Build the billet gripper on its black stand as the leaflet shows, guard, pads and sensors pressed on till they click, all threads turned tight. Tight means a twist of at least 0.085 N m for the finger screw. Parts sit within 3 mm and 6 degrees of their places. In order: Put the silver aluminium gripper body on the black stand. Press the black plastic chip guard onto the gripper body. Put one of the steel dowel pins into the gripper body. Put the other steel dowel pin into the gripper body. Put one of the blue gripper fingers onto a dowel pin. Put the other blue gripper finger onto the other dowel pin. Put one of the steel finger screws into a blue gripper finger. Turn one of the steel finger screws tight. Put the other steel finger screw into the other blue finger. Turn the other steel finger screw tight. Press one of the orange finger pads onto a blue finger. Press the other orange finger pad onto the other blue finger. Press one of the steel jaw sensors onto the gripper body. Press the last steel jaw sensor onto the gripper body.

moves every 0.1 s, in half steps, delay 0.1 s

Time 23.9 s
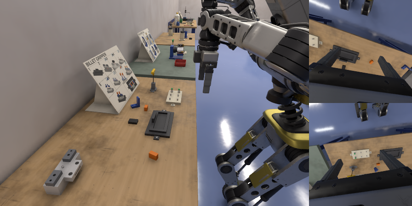C529 R562543490500600500491500400110e619498534 L544564408500600500491500400110e567520340

hold
B505500505
B518500519
B534501536
B546502548
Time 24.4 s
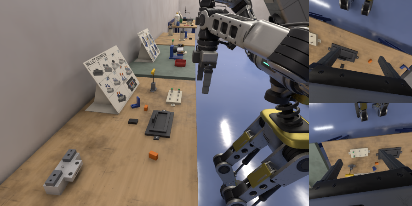C529 R556543487499600500495500400110e613498534 L541564405500600500495500400110e566520339

R494502497 L494502497 B551503553
L500500497 B549502551
B539501542
B524501526
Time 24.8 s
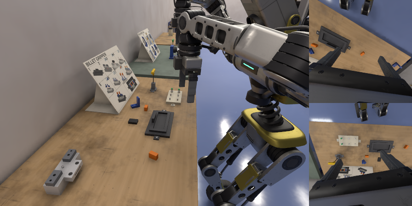C529 R526543473500600500510500400110e578498528 L524564389500600500510500401110e560520329

B510501507
R506498503 L506498503 B507500487
B516499468
L496502504 B528499452
